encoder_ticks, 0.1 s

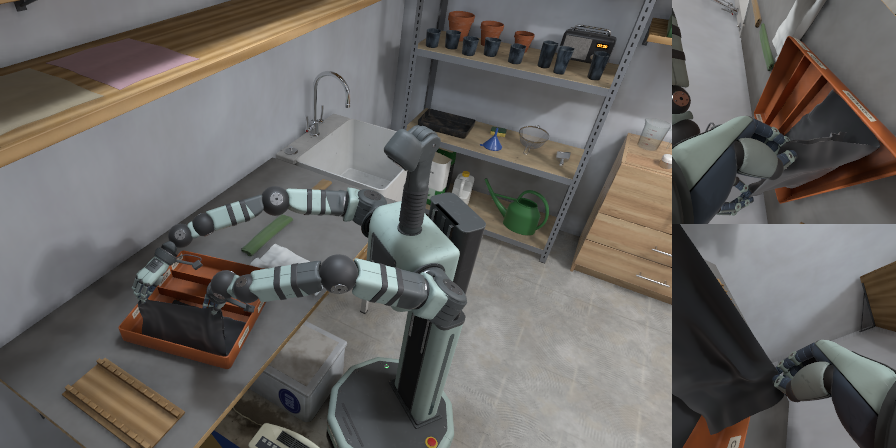R joints 104 19 39 36 -2 -28 -69, 781 -208 1017, 41 5 -91, 69 63 35, 0, tips 13 41 102, 18 51 107, 3 46 105, -11 42 102. L joints 121 -12 20 54 -23 -42 -79, 615 -86 1013, 43 1 -90, 29 94 15, 0, tips 15 -40 101, 18 -50 106, 4 -46 104, -11 -43 103. Torso joints 715. Base. Camera 668 846 2039, -32 -71 -62, -92 39 3
3232,2269,2497,2460,2028,1725,1265,0,13,41,102,18,51,107,3,46,105,-11,42,102,3425,1909,2279,2659,1782,1565,1153,0,15,-40,101,18,-50,106,4,-46,104,-11,-43,103,715,0,0,2048

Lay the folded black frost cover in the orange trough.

3190,2243,2510,2396,2015,1711,1270,0,14,49,98,17,38,102,4,42,103,-11,41,102,3413,1909,2263,2654,1782,1571,1139,0,17,-64,86,16,-27,95,4,-38,99,-10,-42,102,715,0,0,2048
